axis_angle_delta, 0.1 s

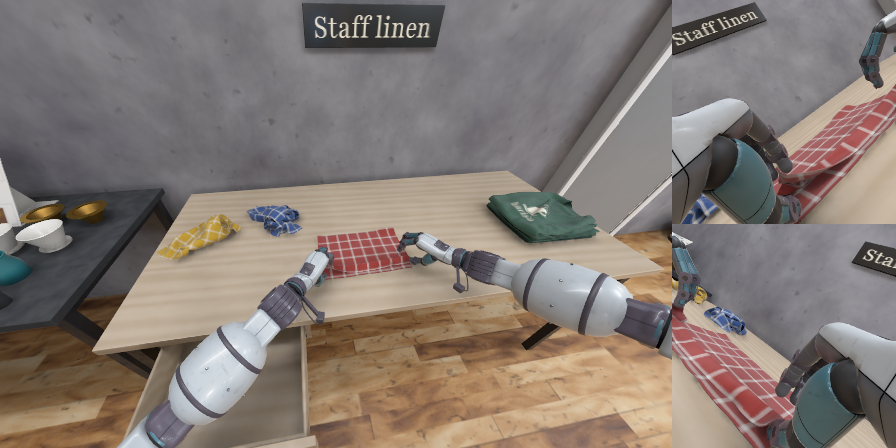R 720 -356 838, 50 35 -79, 65 46 61, 30, tips 21 33 153, 30 83 155, 6 83 155. L 695 -51 838, 53 -30 -79, -68 40 -61, 30, tips 21 -33 153, 30 -83 155, 6 -84 154. Base. Head -9 40. Camera 198 -13 1457, 76 -11 -64, -15 -99 0

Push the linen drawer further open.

right position: 0.0 0.0 0.0; gripper: 3.2; thumb: 0.0 -0.1 0.0; index: 0.0 0.1 0.0; middle: 0.0 0.0 0.0
left position: 0.0 0.0 0.0; gripper: 3.2; thumb: 0.0 0.1 0.0; index: 0.0 -0.1 0.0; middle: 0.0 -0.1 0.0
base: 0.0 0.0 0.0
head: 0.1 -0.2
